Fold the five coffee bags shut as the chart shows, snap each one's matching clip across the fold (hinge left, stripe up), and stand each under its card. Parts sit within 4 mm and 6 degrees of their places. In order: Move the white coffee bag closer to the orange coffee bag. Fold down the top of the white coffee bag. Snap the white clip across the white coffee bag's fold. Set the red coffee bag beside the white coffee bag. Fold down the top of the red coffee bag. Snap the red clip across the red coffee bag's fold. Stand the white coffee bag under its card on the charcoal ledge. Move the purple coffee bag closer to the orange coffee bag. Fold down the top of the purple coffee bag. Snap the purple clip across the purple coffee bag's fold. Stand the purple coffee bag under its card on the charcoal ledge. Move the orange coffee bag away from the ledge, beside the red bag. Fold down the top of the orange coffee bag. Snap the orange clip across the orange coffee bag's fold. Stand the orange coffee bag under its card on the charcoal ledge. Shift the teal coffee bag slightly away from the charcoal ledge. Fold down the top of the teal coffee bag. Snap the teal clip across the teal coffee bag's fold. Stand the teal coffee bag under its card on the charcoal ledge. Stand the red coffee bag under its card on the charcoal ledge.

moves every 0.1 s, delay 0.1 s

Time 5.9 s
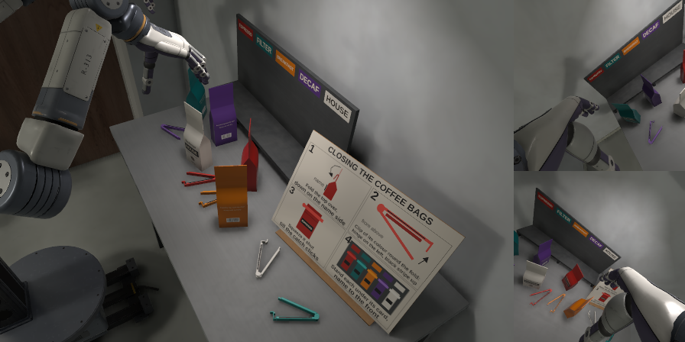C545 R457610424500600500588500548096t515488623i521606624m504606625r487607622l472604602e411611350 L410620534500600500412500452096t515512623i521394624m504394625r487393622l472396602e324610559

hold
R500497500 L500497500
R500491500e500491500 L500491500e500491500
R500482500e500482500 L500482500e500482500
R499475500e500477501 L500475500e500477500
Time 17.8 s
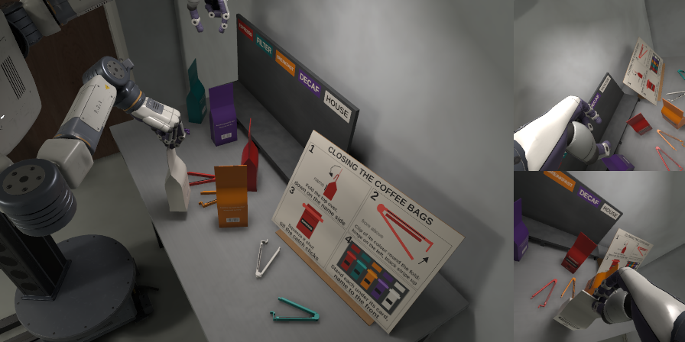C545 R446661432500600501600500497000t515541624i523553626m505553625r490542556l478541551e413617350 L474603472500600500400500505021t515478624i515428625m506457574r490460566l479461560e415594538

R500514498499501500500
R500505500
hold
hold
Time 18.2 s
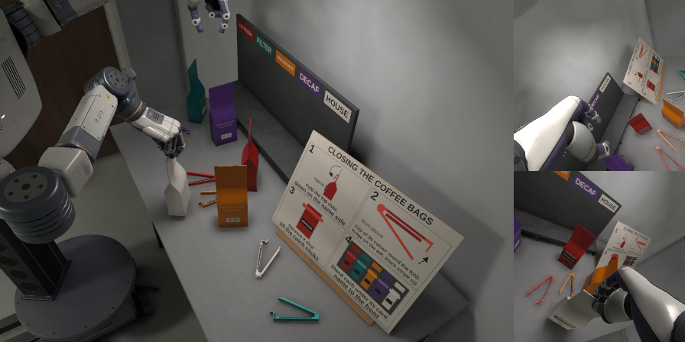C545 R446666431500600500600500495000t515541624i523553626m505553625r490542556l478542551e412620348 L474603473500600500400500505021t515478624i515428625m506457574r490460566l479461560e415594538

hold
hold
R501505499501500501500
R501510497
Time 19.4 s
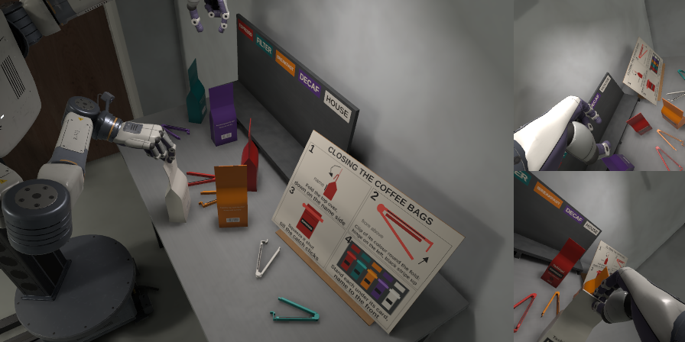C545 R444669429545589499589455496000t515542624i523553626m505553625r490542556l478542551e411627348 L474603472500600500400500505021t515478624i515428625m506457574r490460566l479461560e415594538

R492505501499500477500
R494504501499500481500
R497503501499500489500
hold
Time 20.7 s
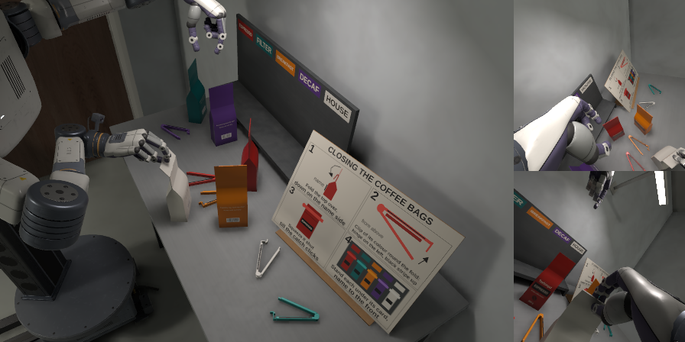C545 R441670429571570498570429498006t515537624i523557626m506558625r490542556l478541551e412633354 L471616467489594467402494517021t515478624i515428625m506457574r490460566l479461560e413608546

R500500483498499506500t500475500m500523500r500499507l501498505e493489480 L488542486467506507500e475552525
R518518471496500510500i500515500l500500503e486486466 L487543484466505506500
R527529460495501513500m501507500r500500502l500500503e479487460 L487546482465503505500
R530530455495503514500r500500502l500500503e477487460 L486547482465500505500
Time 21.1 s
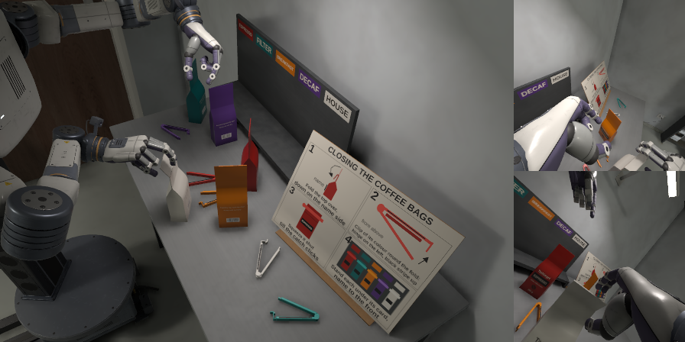C545 R443673421563577495577437501058t515510624i523582626m506583625r490540563l478540556e410630347 L465632459477567429404496527021t515478624i515428625m506457574r490460566l479461560e403630557

R534527456497504517500r500500502l500500502e478485466 L484547482465497505500
R540524459499505519500m500501500e482484474 L483547482466494505500
R547521465502505519500r500500502l501500501e488486483 L482547481467491505500
R552520471504504519500e496488494 L481544479469489506500
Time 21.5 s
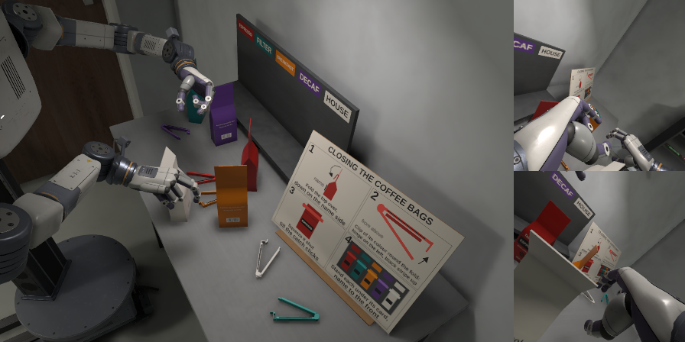C545 R458685403542590489590458497060t515509624i524584626m507584625r490540565l478540559e401624332 L458650451479524405403502523021t515479624i515428625m506457574r490460566l479461560e389653559

R555521474505503519500e503492503 L483540477475489506500
R556522475506503517500l500499500e508494509 L487531476483490504500
R555524476507502515500e513500516 L491523475491494502500
R554525477506502512500e516504521 L494517476
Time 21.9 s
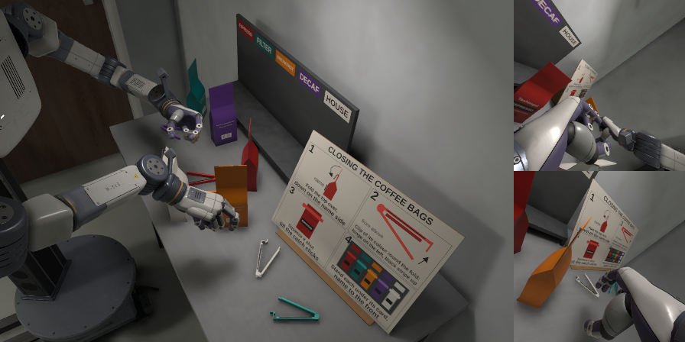C545 R479694392517599495598483490061t515509624i524584626m506585625r490540566l479539559e401620332 L453664441492492401400500508021t515479624i515428625m506457574r490460566l479461560e374677548

R554528480505502510500e521511530 L493516484
R551529483503503508500 L492516494
R540524488500503506500 L491517499
R529518493498503503500 L490517500
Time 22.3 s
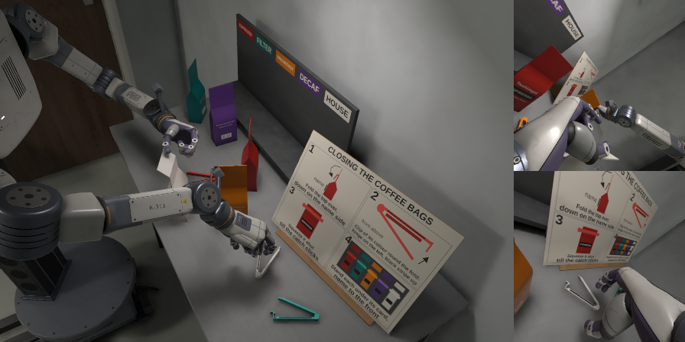C545 R500705384502600502599498486061t515509624i524584626m506585625r490540566l478539559e409624344 L450670436493491401400500507021t515479624i515428625m506457574r490460566l479461560e370684541

R515511497 L492517500
R505505500499500500500 L495518500
L499519500
R500501501 L501517500
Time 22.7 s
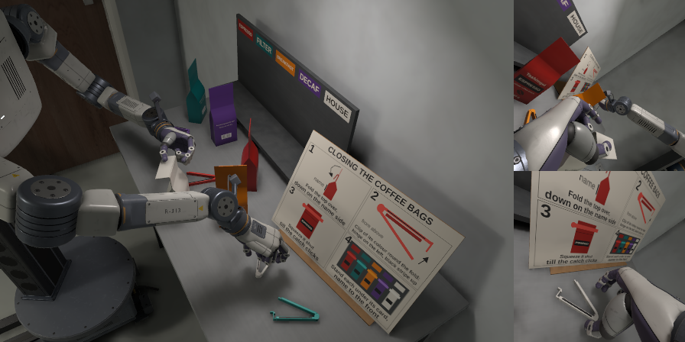C545 R506709382500600500599500484061t515509624i524584626m506585625r490540566l478539559e413628352 L447678436493491401400500507021t515479624i515428625m506457574r490460566l479461560e362690535

L501511500
Lt499501500
hold
Lt499501501
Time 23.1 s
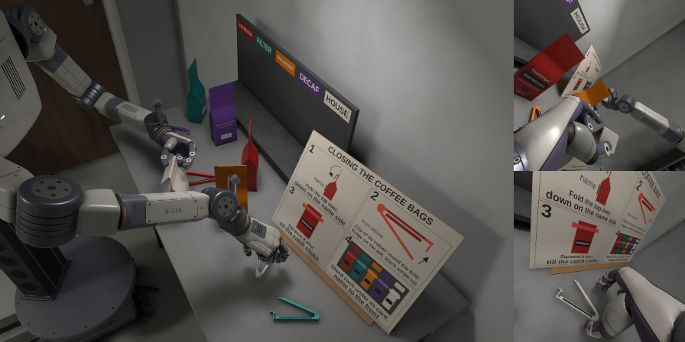C545 R506709382500600500599500484061t515509624i524584626m506585625r490540566l478539559e413629352 L447681436493491401400500507022t515479624i515428625m506457574r490460566l479461560e359692531

R499502500t500506500i500496499m500495500 Li500504500
R500509500 L497502500500498500500
R500517500500500501500i500495500m500495500 L495504500500497500500t500499499i500504500
R500521501t500504500i500495500m500495500 L495505500500497500500i500504500
R500521501t500504500i500495500m500495500 L497503500i500504500
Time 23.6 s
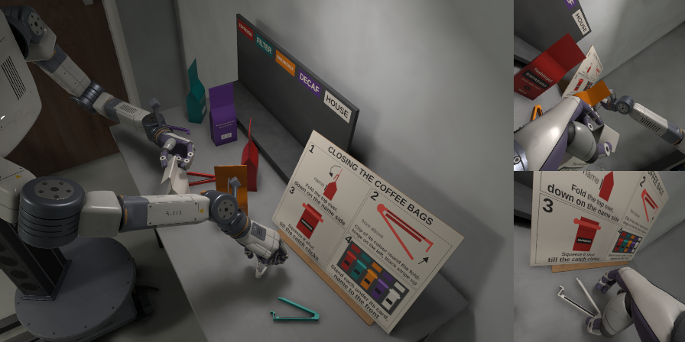C545 R506713382500600500599500484051t515514624i524580625m506580625r490540566l478539559e413631353 L446682436495491400400500505021t515480625i515431625m506457574r490460566l479461560e357693531

R500516500t500504500i500495500m500495500 L499502500i500504500
R501510499t500504500i500495500m500495500 Li500504500
Rt500504500i500496500m500495500 L501501500i500504500
Rt500504500i500495500m500495500 L502501500i501505500
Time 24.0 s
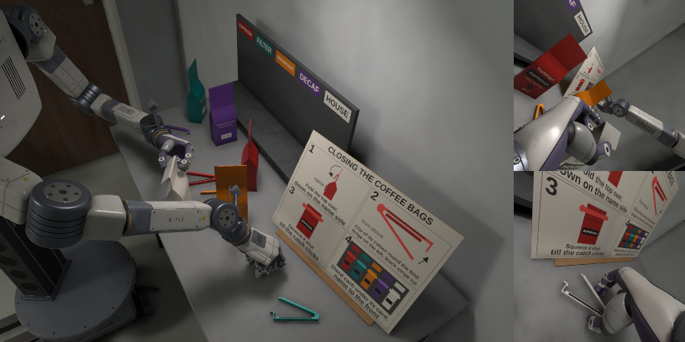C545 R506719382499600500599501485040t515518624i524574625m506574625r490540566l478539559e413635356 L446683436496491400400500504018t515480624i515436625m506457574r490460566l479461560e356693531

Rt500504500i500496500m500495500 L503501500i501505500
Rt500504500i500496500m500495500 L503501500i501505500
R500500500t500504500i500495500m500495500 L503501500i500505500
Rt500504500m500495500 L504500500i500505500
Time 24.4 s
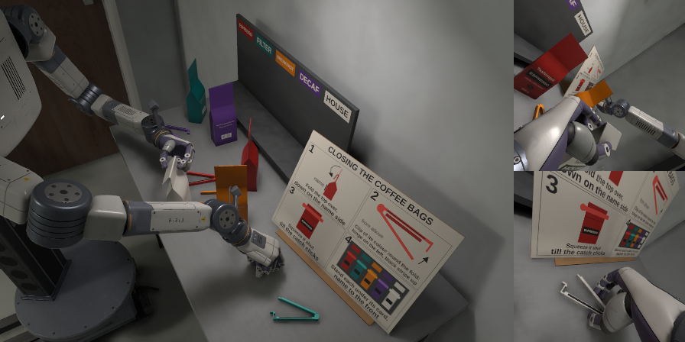C545 R506720382499600500599501485030t515523624i524569625m506567625r490540566l478539559e413636357 L446684436496491400400500504016t515480624i516441625m506457574r490460566l479461560e356693530

Rt500505500i500495500m500495500 L504500500i500505500
Rt500505500i500495500m500495500 L503501500i501505500
Rt500505500i500495500m500495500 L502501500t500494500i501503499m500500499r500500499l500500499
Rt500505500i500495500m500495500 L502500500i500502498m500500497r500500497l500500498
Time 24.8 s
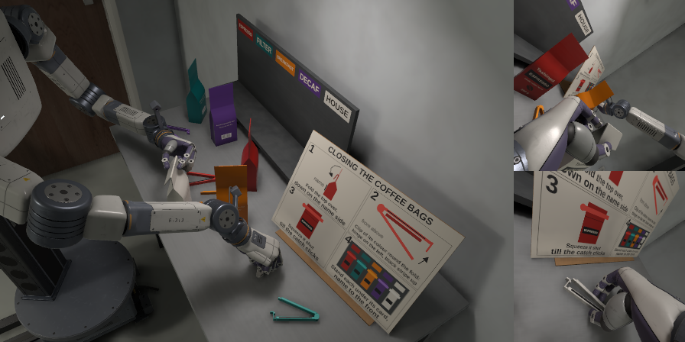C545 R506720382499600500599501484019t515528624i524563625m506561625r490540566l478539559e413636356 L448684436496491400400500504013t515480624i516447626m506457574r490460566l479461560e357694529

Rt500502500i500499500m500499500 Lt500492499i500505498l500500497
Rt500506498i499498499m500498498r500500498l500500499 Lt500493499m500500497r500500497
Rt500507498r500500497l501500497 Lm500500497r500499497l501499498
Rt500509498i499495499m500495499 Lt500497500i500503499
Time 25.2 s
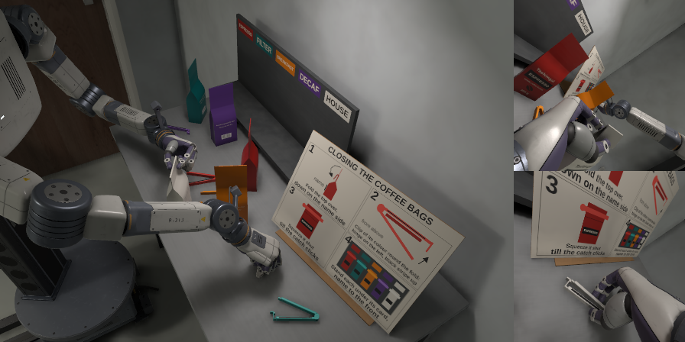C545 R506720382499600500599501484016t515529625i524561626m506559626r490540566l478539559e413636356 L448684436496491400400500504005t515474624i517451625m506456571r490460563l478461557e357694529

Ri500495499r500500497l501501497 Ll500499499
Rm499495499r500500497 Lm500500499l500500499
Rl500501498 Lt501497500i500502500
Rt501508498r500501498l500501498
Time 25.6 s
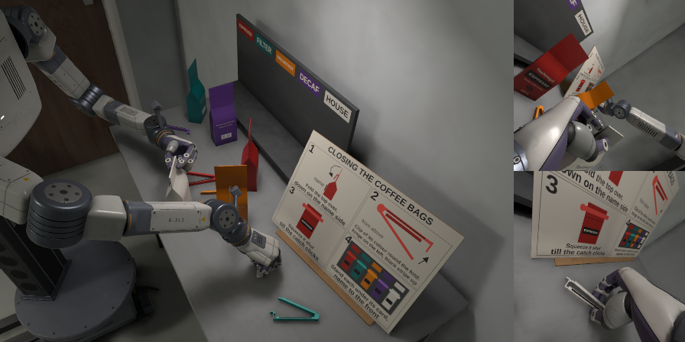C545 R506720382499600500599501484015t515530625i524560626m507559626r490540562l479540555e413636356 L448684436496491400400500504003t515472624i517452624m506456569r490459561l479460555e357694529

Li500503499
Lt501497500
Rm500496498r500501498
Lt501497499
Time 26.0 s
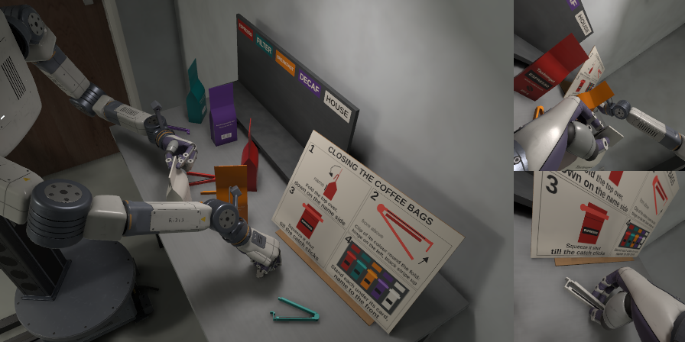C545 R506720382499600500599501484015t515530625i524560626m506558626r490541560l479541554e413636356 L448684436496491400400500504002t515471624i517453624m506456568r490459561l479460555e357694529

Li501503499
hold
hold
R500491500e500491497 Li500503499
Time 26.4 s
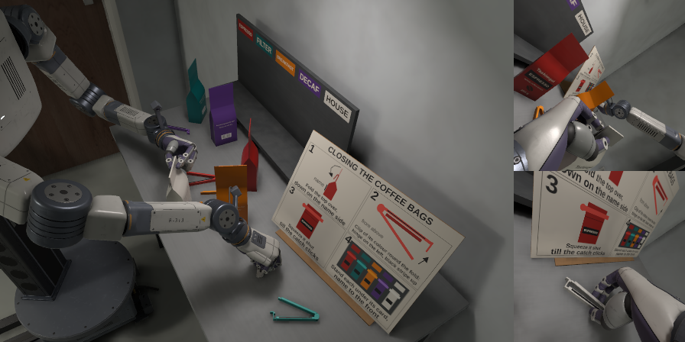C545 R506720382499600500599501485015t515530625i524560626m506558626r490542558l479541553e413636356 L448684436496491400400500504001t515471624i518453624m506456568r490459561l479460555e357694529

R500480500500499500500e501484493
R498471501500497500500
R494469502499494500500 Lt501495500i501504499
R485468506499485501500
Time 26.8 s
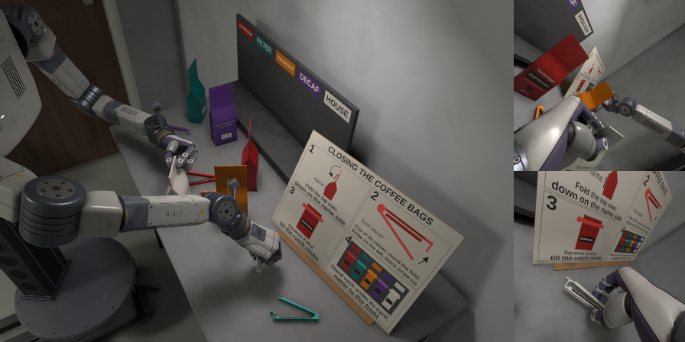C545 R505711383499600500599500487015t515530625i524560626m506558626r490542558l479541553e413630354 L448684436496491400400500504001t515471624i517453624m506456568r490459561l479460555e357693529

R474469510498474502500
R466470513498468502500e485476468 L500501499
R462469514498466502500 L499502499
R461470516497465501500 L499504500
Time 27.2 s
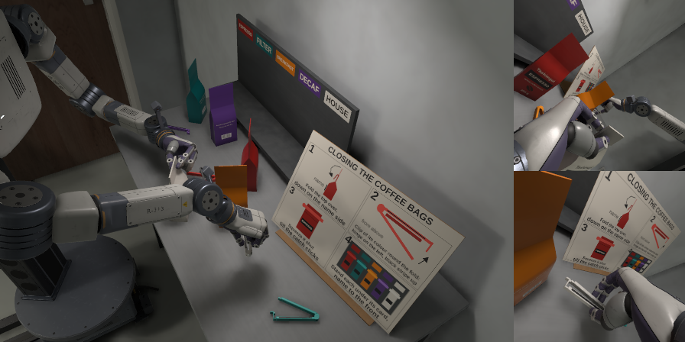C545 R494698387499600496597502524015t515530625i524560626m506558626r490542558l479541553e408621342 L448684436496491400400500504000t516469624i518453624m506456568r490459561l479460555e357693528

R462471517497465500500 L500506500
R462473518498464500500 L500507500t500496498i500505498r500500499
R462475519498464500500 L500506500t499495498m500500499l500500499
R465477520498465499500e490495489 L500504500r500499498
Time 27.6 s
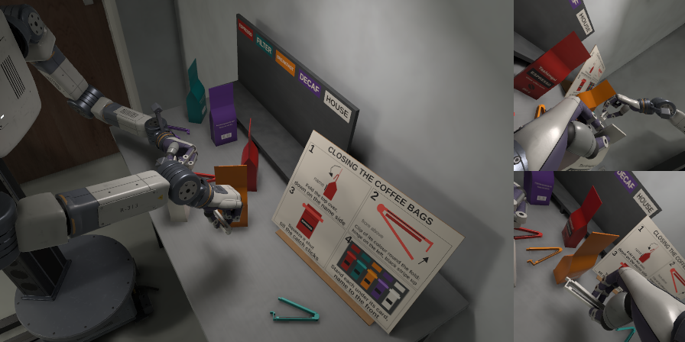C545 R479687394502600492574504568015t515530625i524560626m506558626r490542558l479541553e401615331 L448686436496491400400500504000t517468624i517454624m506456568r490459561l479460555e356694527

R468478520498466499500e494496493 Lm500499498e501500502
R471481520499465499500e498499498 Lt499495499
R474483521499465499500 Ll500499499
R478484521499465500500
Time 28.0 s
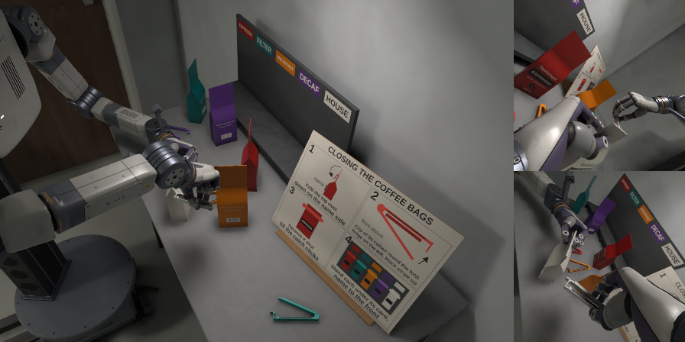C545 R466678402509599492533505594015t515530625i524560626m506558626r490542558l479541553e397613328 L448686436496491400400500504000t517468624i517454624m506455566r490458559l478460554e356694527

R480486522499465500500
R483487522500465500500
R486488521500465500500e515502518
R487489520501465500500e517500521
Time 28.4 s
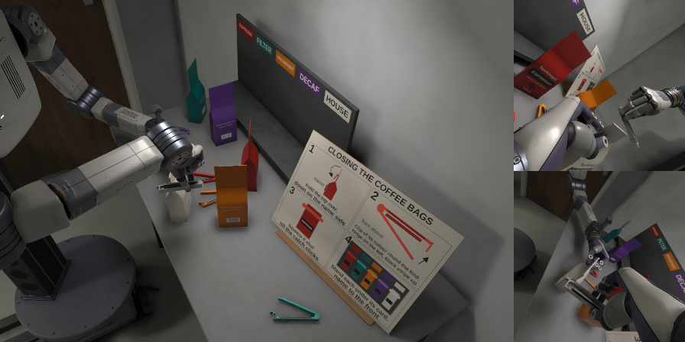C545 R458671411514599496483506598015t515530625i524560626m506558626r490542558l479541553e401615332 L448686436496491400400500504000t517468624i517453624m506455566r490458559l478459553e356694527

R488490519501466500500e517500523
R489491519501465500500e517501525
R490492518501465500500e517502528
R491494518502466500500e516501528
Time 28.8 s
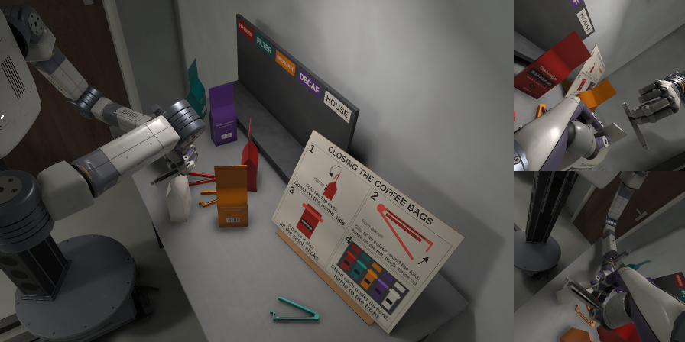C545 R453667420514599505437505577015t515530625i524560626m506558626r490542558l479541553e408615341 L448686436496491400400500504000t517468624i517453624m506455566r490458559l478459553e356694527

R491495518502466500500
R492496517502466500500
R493497517501466501500
R493497516501467501500e513498535
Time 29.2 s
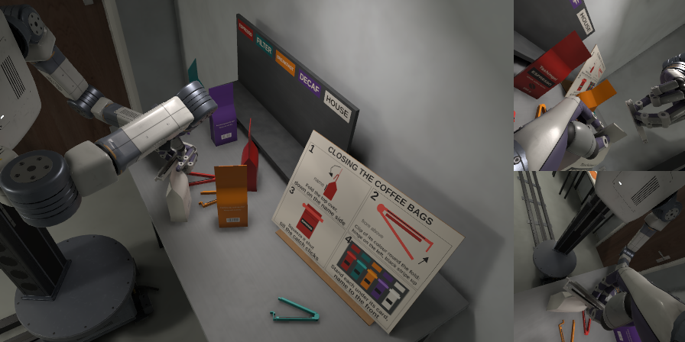C545 R449665427510598515408503538015t515530625i524560626m506558626r490542558l479541553e414616353 L448686436496491400400500504000t517468624i517453624m506455566r490458559l478459553e356694527

R494498515501470501500e510496532
R496504511501478501500 Lt498495499i501505498
R498511507501487500500
R499511503500494500500
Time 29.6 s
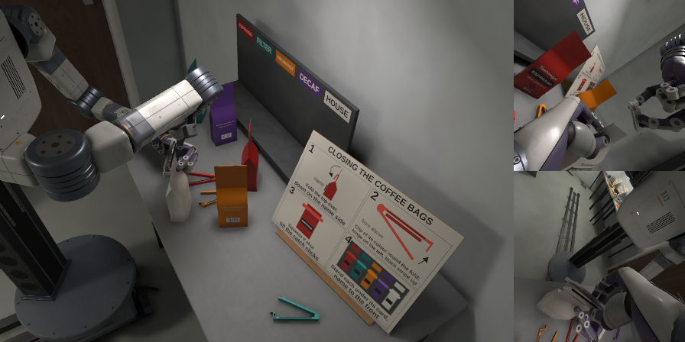C545 R446666433502598519400502501015t515530625i524560626m506558626r490542558l479541553e419616366 L448686436496491400400500504000t517468624i517453624m506455566r490458559l478459553e356694527

hold
hold
R500500500500500500500
hold
R500503500500500501500t502508498
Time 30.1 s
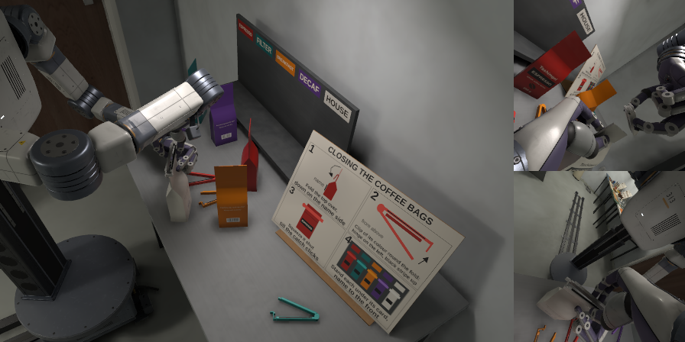C545 R446667434501598519400502497015t515530625i524560626m506558626r490542558l479541553e419617368 L448686436496491400400500504000t516468624i518453624m506455566r490458559l478459553e356694527

R499506501500499503500
R499509501
R500510501
R501510501
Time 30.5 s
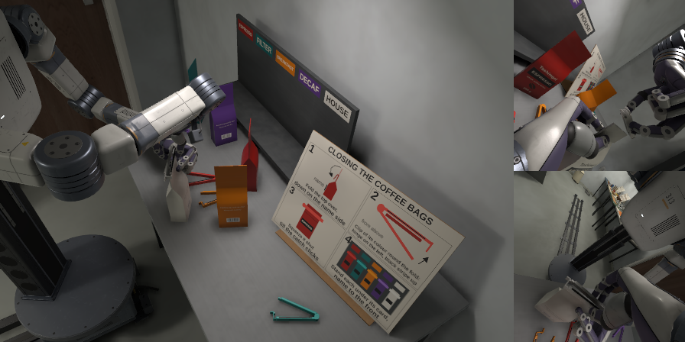C545 R446670434498598519400499497015t516530625i524560626m506558626r490542558l479541553e419619369 L448686436496491400400500504000t516468624i518453624m506455566r490458559l478459553e356694527

R500511500
R500511500498500500500
R500510500496500500500
R501508501491500500500
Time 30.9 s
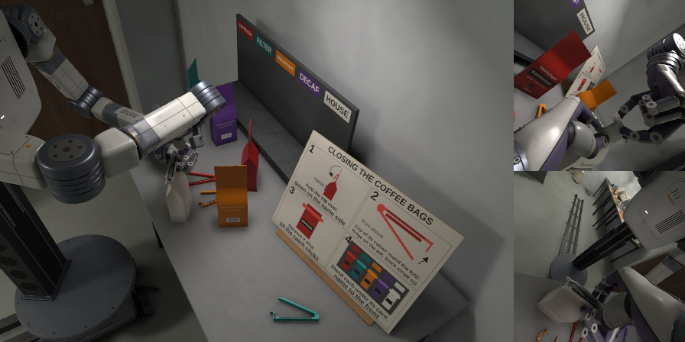C545 R446675434498599517400499497015t516530625i524560626m506558626r490542558l479541553e419621370 L448686436496491400400500504000t516468624i518454624m506455566r490458559l478459553e356694527

R501507501486500500500e504495522
R500507502486500501500e502494521
R500508500490500501500
R500507499495500500500
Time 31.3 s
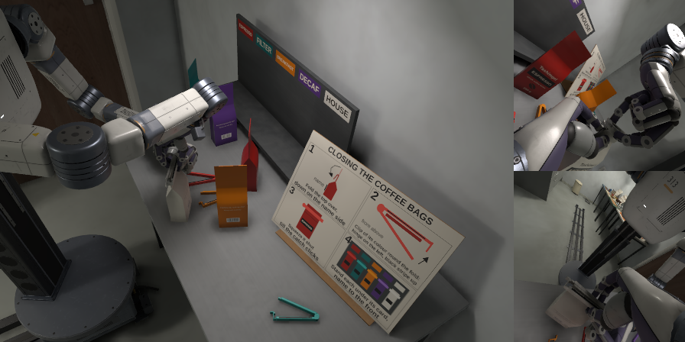C545 R446678434498600500400498497015t516530625i524560626m506558626r490542558l479541553e421620377 L448687436496491400400500504000t516468624i518453624m506455566r490458559l478459553e356694527

hold
hold
hold
Lt498496499
R501501500499500500500t501514496i498493498m500494497r499500500 Lt499498499i500502499
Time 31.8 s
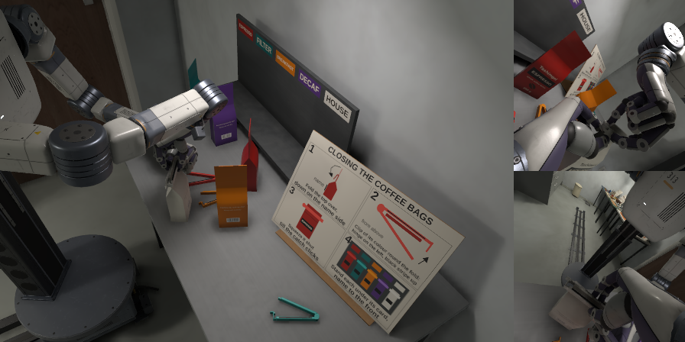C545 R446679433498600497400498497015t516530625i524560626m506558626r490542558l479541553e421620379 L448686436496491400400500504000t516468624i518453624m506455566r490458559l478459553e356694527

Rt502521493i498489496m500490495 Lt500501500i500499500
Rt502525491i498487495m499488494r500501499l500501499 Lt500503500i500497500
Rr500501498l500501498 Lt500505500i500495500
Lt500514500i498476502m500501503r500500502l500500502
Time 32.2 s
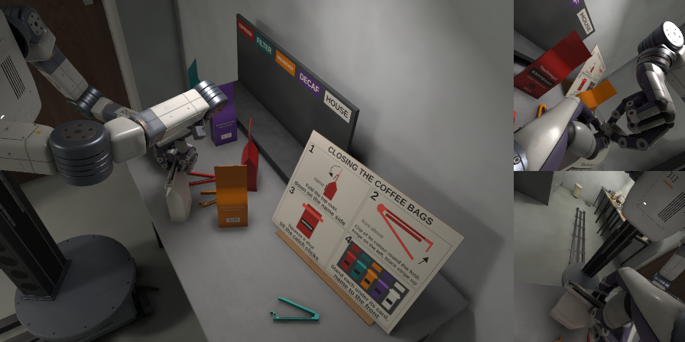C545 R446679433498600496400498497011t516532624i524559625m507558625r490542558l478541553e421620380 L448687436496491400400500504001t516470624i517452624m506455566r490458559l478459553e356694527

Lt500511500i498478501m500501505r500502503
Rr500501499 Lt499504500i498483500m500500502r500502504l501502503
Li499494500m500500502r500502503l501502503
Lm500500502r500500502
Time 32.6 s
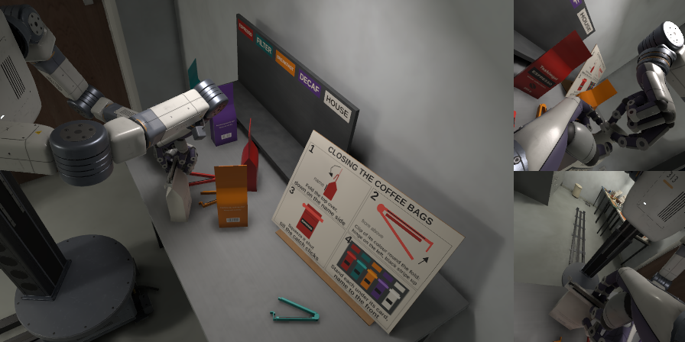C545 R446679433498600496400498497011t515532624i524559625m506557625r490543557l478542551e421620380 L448687436496491400400500504023t516481624i516430625m506456570r490460562l478460555e356694527

L500500501m500500504r500500502l500500502
L499501509m500500503l500500502
L497501518500501500500r500500502
L497501526m500500501
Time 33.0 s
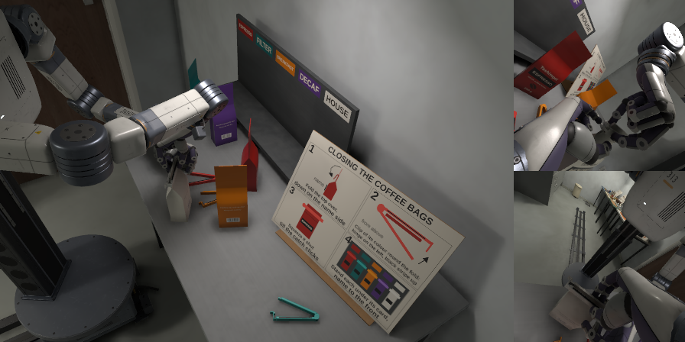C545 R446679433498600497400498497011t515532624i524559625m506557625r490543556l478542551e421620380 L448687437496491400400500504022t515479624i515428626m506456573r490460565l479461558e355694527

L498501528
L498501527
L499500522
L499500512
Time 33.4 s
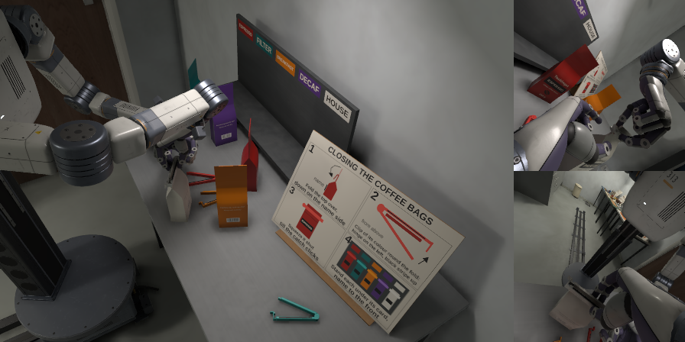C545 R446679433498600497400498497011t515532624i524559625m506557625r490543556l478542551e421620380 L447687448496492400400500504022t515479624i515428626m507456574r490460566l479461559e351693532

L500500504
hold
hold
Lt500501500i500498500m500500501
Lt500508501i501490501m499500511
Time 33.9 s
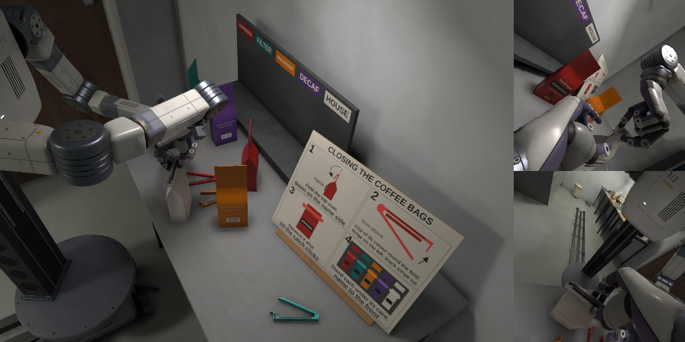C545 R446679433498600497400498497011t515532624i524559625m506557625r490543556l478542551e421620380 L447687451496491400400500504022t515479624i515428626m507456574r490460566l479461559e350693533

Lt500520501i503479501m498486534
Lt500528500i507473500m498458547
Lt500522499i505481499m500446538
Lt500515498i505487498m502457516
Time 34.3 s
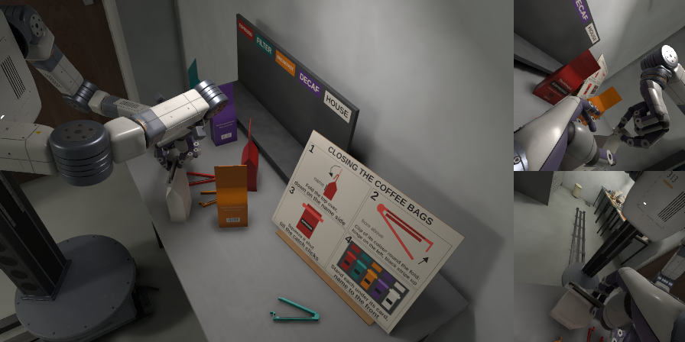C545 R446679433498600497400498497011t515532624i524559625m506557625r490543556l478542551e421620380 L447687451496491400400500505071t515503625i520403626m504432618r490460566l479461559e350693533

Lm502474502
Li502497499m501488499
hold
hold
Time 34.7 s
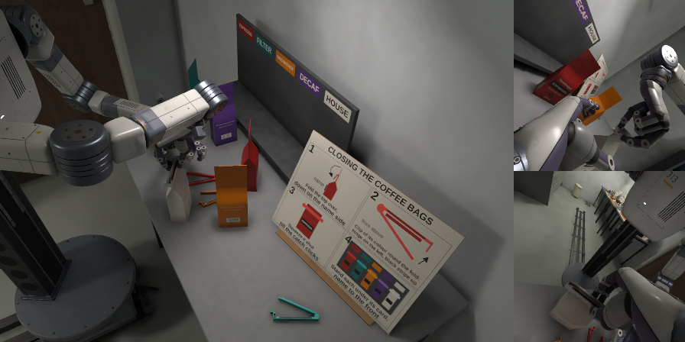C545 R446679433498600497400498497011t515532624i524559625m506557625r490543556l478542551e421620380 L447687451496491400400500505096t515512623i523394624m506395625r490460566l479461559e350693533

Rt501512497i499494498m500494498 L509492502506504498500t500486501i500515501m500512500
Rt500499500i500499500m500499500 L518484503513507495500t500483501
Rt500498500i500502500m500502500 L528474505522510493500t500485501i500513500m500512500
Rt500497500i500504500m500504500 L533470505527510492500t500487500i500511500m500512500
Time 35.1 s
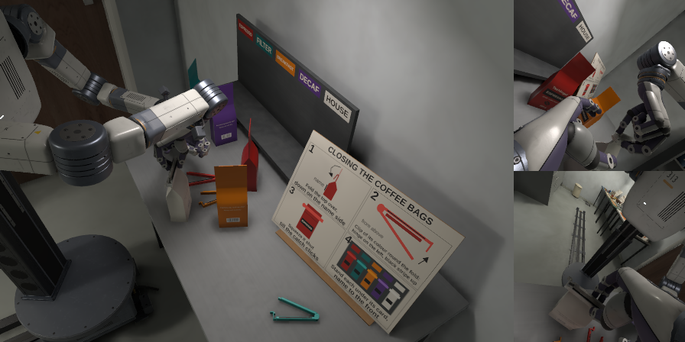C545 R446679433498600497400498497014t515530625i524559625m506558625r490543556l478542551e421620380 L451683452489504401401504511076t515498624i523408625m506405625r490460566l479461559e358689538

R500500500t500491500i500511500m500513500r500499502l500499501 L537464506531509491500t500486500i500513500m500512500
R499498500t500479500i500524500m500522500r500500504l500498504 L535465504533507493500t500487500i500512500m500512500
R499488500t500470500i499526501m500532500r500499504l500499503 L534463504534503493500t500489500i500512500m500512500
R499478498501502500500t500468498i500533499m500529501r500499503l501498503 L532465504534500492500t500491500i500511500m500512500
